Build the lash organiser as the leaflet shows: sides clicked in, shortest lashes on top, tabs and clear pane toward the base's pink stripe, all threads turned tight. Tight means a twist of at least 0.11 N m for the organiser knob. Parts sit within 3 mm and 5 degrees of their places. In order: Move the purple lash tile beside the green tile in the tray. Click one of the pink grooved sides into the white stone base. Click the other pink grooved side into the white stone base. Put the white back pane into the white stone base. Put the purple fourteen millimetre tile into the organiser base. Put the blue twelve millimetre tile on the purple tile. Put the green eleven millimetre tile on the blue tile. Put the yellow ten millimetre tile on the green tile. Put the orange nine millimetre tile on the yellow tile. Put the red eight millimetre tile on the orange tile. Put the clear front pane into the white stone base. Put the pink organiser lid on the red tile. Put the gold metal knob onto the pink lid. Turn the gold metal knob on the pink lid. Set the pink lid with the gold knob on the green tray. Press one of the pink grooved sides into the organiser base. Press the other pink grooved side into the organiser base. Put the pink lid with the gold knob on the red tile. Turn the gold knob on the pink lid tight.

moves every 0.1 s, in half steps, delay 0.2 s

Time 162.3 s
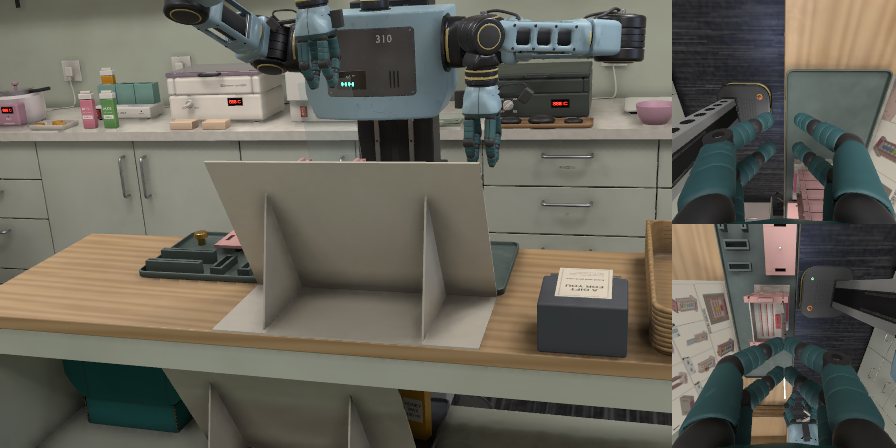C518 R487565649506600499529499596000t519494629i519506630m481506630r481494630e423525694 L558604640500600500469500405020t519518631i519482631m481483631r481517631e628558669

hold
R500504503501502502500
R500502503501504502500
R500502500
R500502500501506502500
R498502501
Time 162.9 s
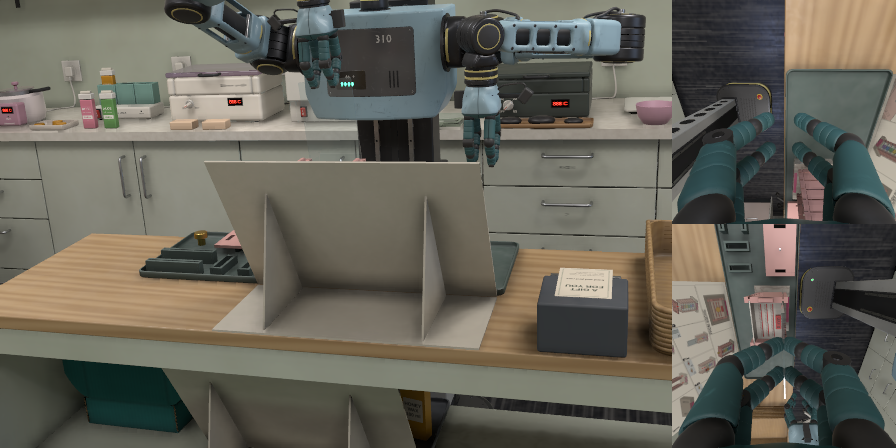C518 R487565649506600499531499595000t519494629i519506630m481506630r481494630e423525693 L558604640500600500469500405020t519518631i519482631m481483631r481517631e628558669

R498502501501506502500
hold
hold
hold
R497504502500502503500t500525484m500461465
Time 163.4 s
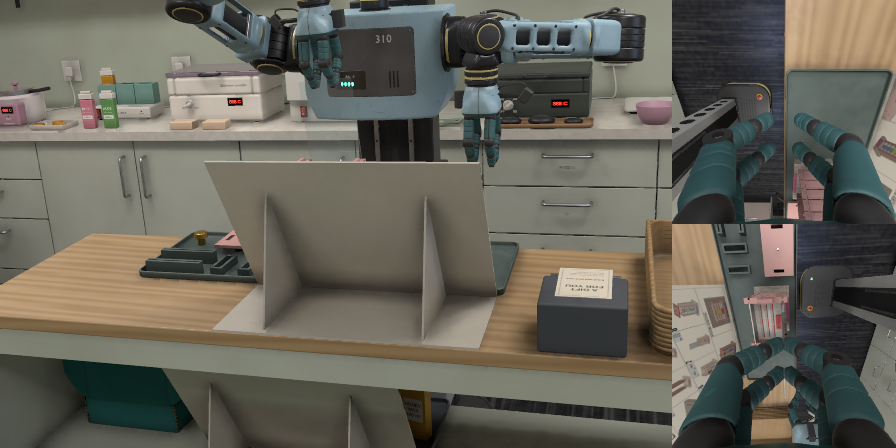C518 R487565649505600500534498594000t519494629i519506630m481506630r481494630e424525693 L558604640500600500469500405020t519518631i519482631m481483631r481517631e628558669

R498504501500504503500
hold
R498502501
hold
hold
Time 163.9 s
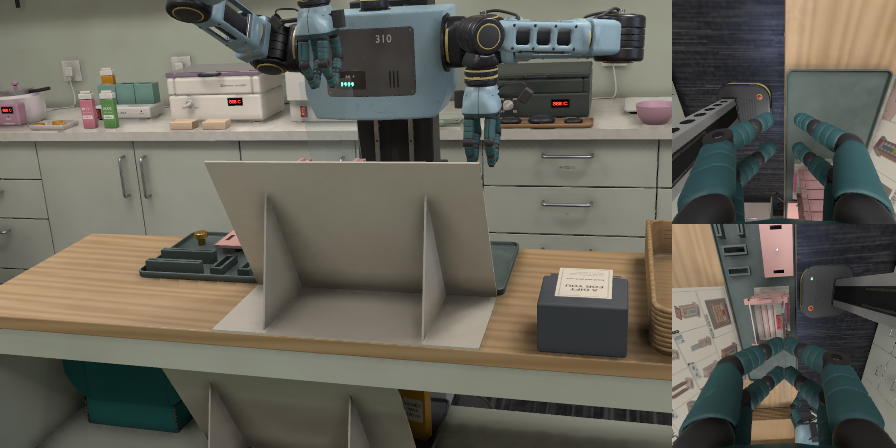C518 R487565648505600500536499593000t519494630i519506630m481506630r481494630e424524693 L558604640500600500469500405020t519518631i519482631m481483631r481517631e628558669

R498504501501502502500
R498504501501504502500
hold
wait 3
R498502504498498501500
R498502504498496501500
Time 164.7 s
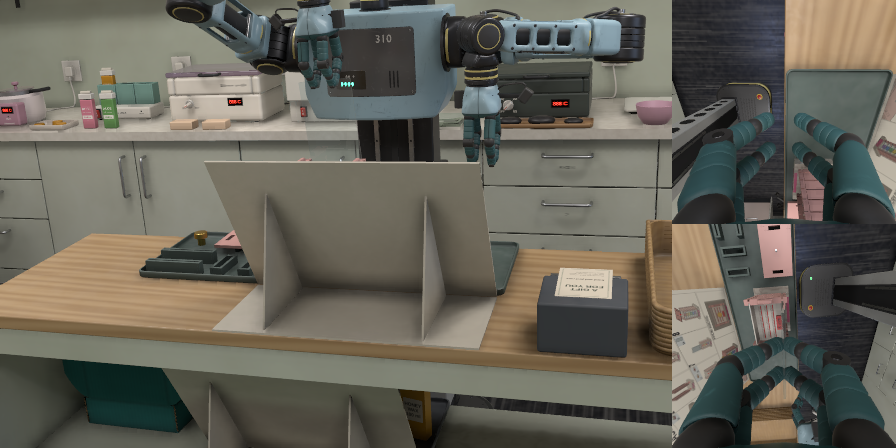C518 R487565648505600500537498593000t519493630i519506630m481506630r481494630e424524693 L558604640500600500469500405020t519518631i519482631m481483631r481517631e628558669

R498502504501494502500
R499502506501494502500
R499502506501494502500
R499502506500494503500
R499502506500494503500
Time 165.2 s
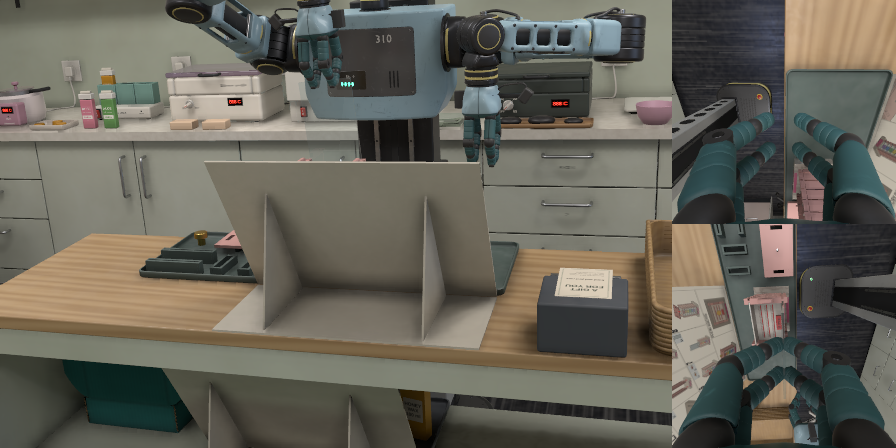C518 R487565649505600500533498594000t519494630i519506630m481506630r481494630e424525693 L558604640500600500469500405020t519518631i519482631m481483631r481517631e628558669

R499502506501494502500
R499504506500494500500
hold
hold
R500502503501498502500
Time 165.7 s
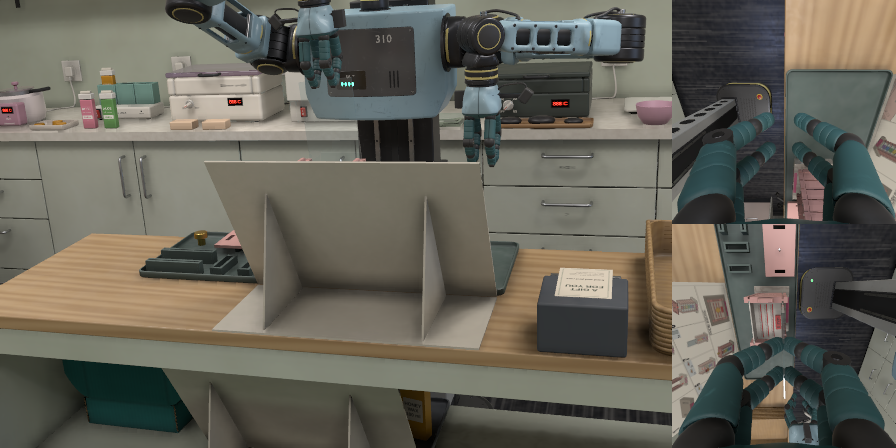C518 R487565649505600500530499595000t519494629i519506630m481506630r481494630e423525693 L558604640500600500469500405020t519518631i519482631m481483631r481517631e628558669

hold
hold
R498504504501498502500
R499504506501496502500
hold
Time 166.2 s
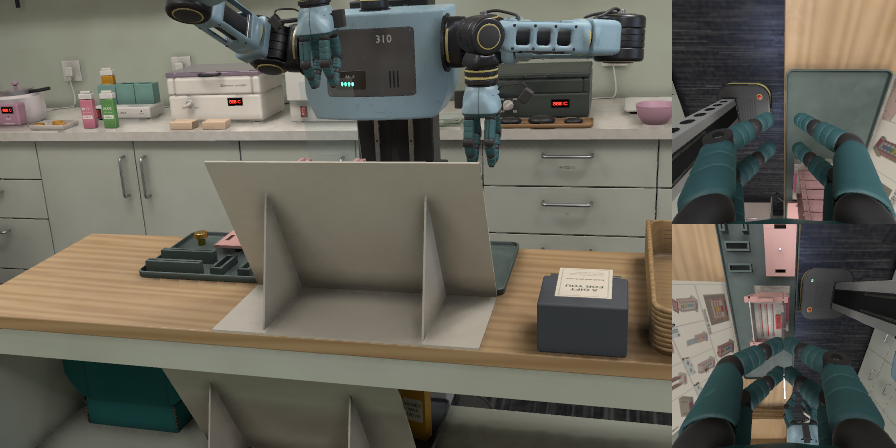C518 R488565649505600500529499596000t519494630i519506630m481506630r481494630e424525693 L558604640500600500469500405020t519518631i519482631m481483631r481517631e628558669

R499502506501496502500
hold
hold
hold
R498504504501496502500
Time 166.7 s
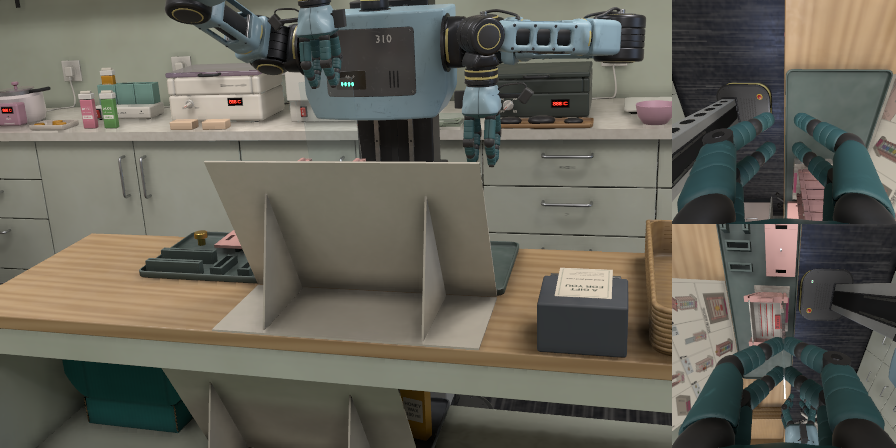C518 R488565649505600500527499596000t519494630i519506630m481506630r481494630e424525693 L558604640500600500469500405020t519518631i519482631m481483631r481517631e628558669

hold
R498502504501496502500
hold
R500502503
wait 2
R498492504
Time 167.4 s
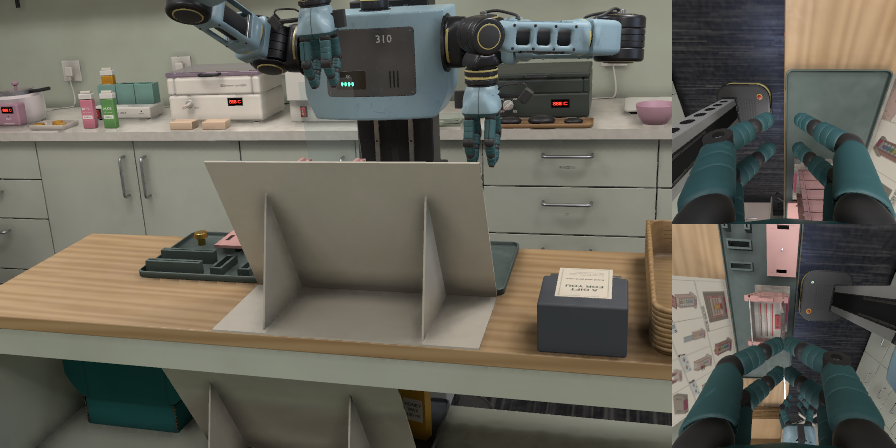C518 R488565649505600500525499597000t519494630i519506630m481506630r481494630e424525693 L558604640500600500469500405020t519518631i519482631m481483631r481517631e628558669

R498480504
R498470504499502498500
R495466503498506494500
R494474502499510491500
R494484499497512490500
hold
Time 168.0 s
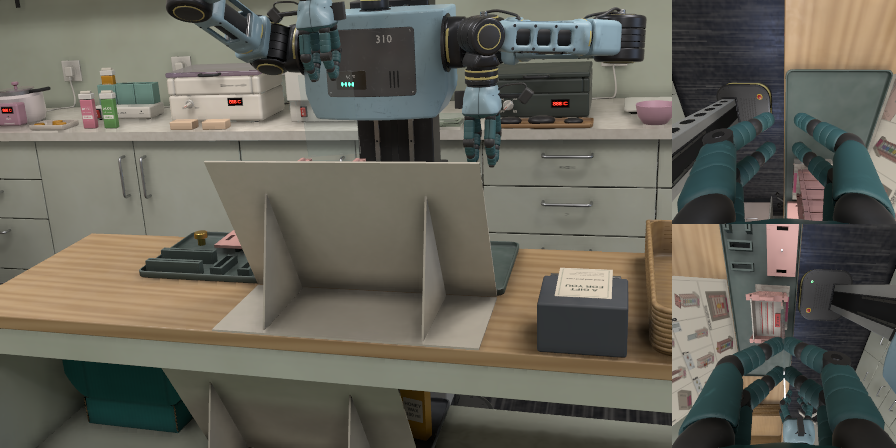C518 R487560649507600499527499596000t519494630i519506630m481506630r481494630e423524694 L558604640500600500469500405020t519518631i519482631m481483631r481517631e628558669

R497498500
R497498502
hold
R498498504499500498500
hold
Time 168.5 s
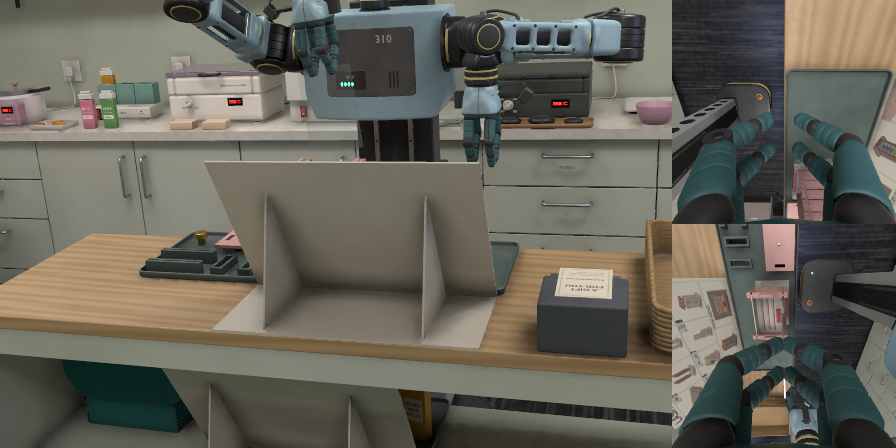C518 R487559649510599498531498595000t519494630i519506630m481506630r481494630e422524695 L558604640500600500469500405020t519518631i519482631m481483631r481517631e628558669

hold
R498506501
R500514500
R500522500
R500526503
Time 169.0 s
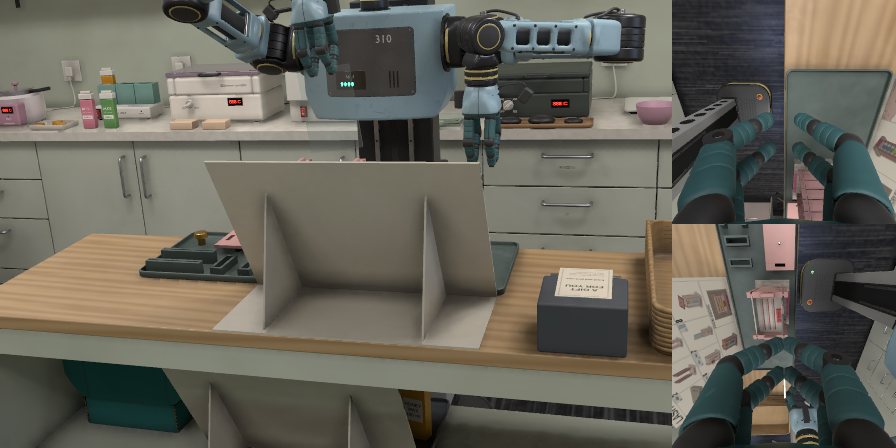C518 R487560649511599498531499595000t519494630i519506630m481506630r481494630e422524695 L558604640500600500469500405020t519518631i519482631m481483631r481517631e628558669

R493520505
R490510507
R487502507
R489500505
hold
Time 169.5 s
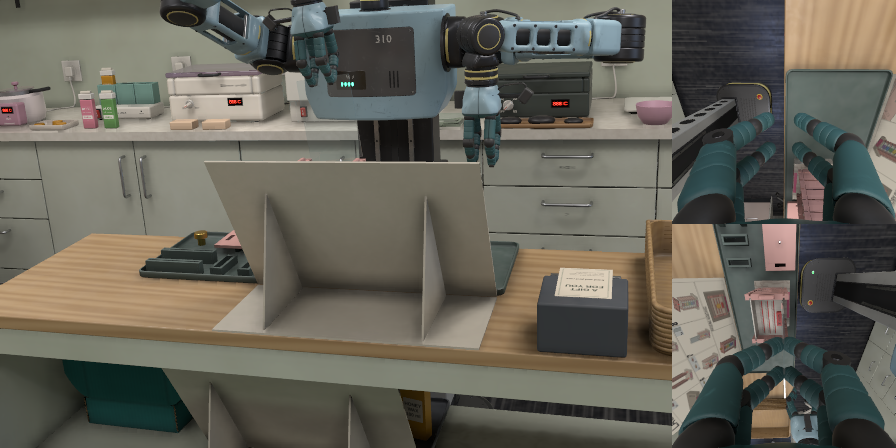C518 R486564649511599498531499595000t519494630i519506630m481506630r481494630e420526695 L558604640500600500469500405020t519518631i519482631m481483631r481517631e628558669

R495500503
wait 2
R501498504
R505498507
R505500511
R506502515
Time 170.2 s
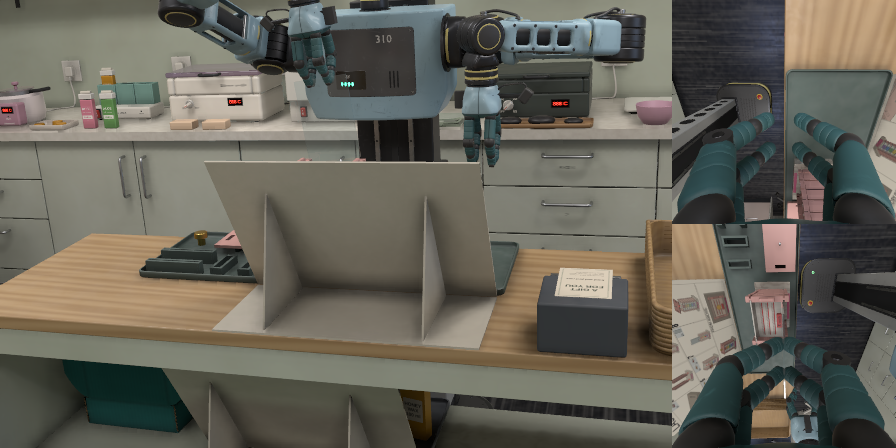C518 R485564649511599498531499595000t519494630i519506630m481506630r481494630e419526695 L558604640500600500469500405020t519518631i519482631m481483631r481517631e628558669

R503504518
R503504518
R502504516
hold
R497498502
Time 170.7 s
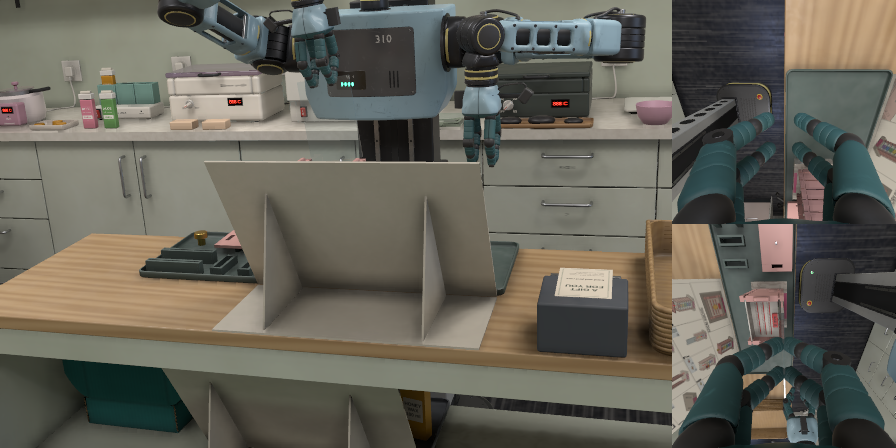C518 R487565652511599498531499595000t519494630i519506630m481506630r481494630e419526696 L558604640500600500469500405020t519518631i519482631m481483631r481517631e628558669

R494494495
R492494489
R490494485
R492496489501500502500
R494498495501498502500
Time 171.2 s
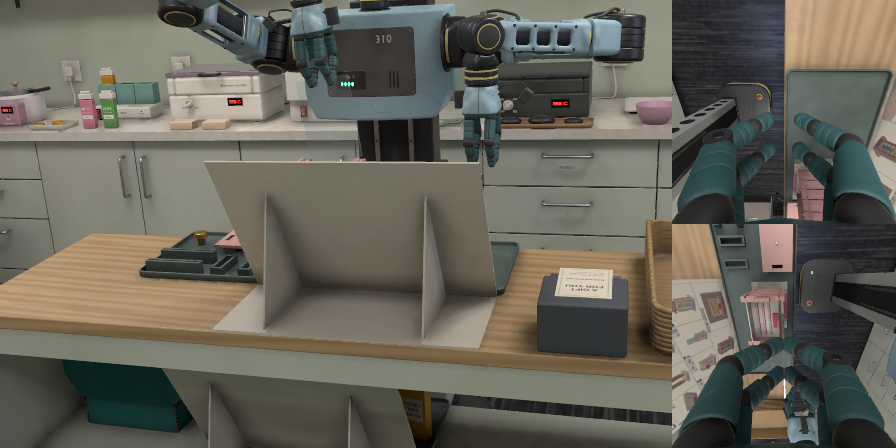C518 R486564650511599498531498595000t519494630i519506630m481506630r481494630e419526696 L558604640500600500469500405020t519518631i519482631m481483631r481517631e628558669

R498502504501498504500
R501506512500496507500
R508508511501498509500
R512508506503498510500
hold
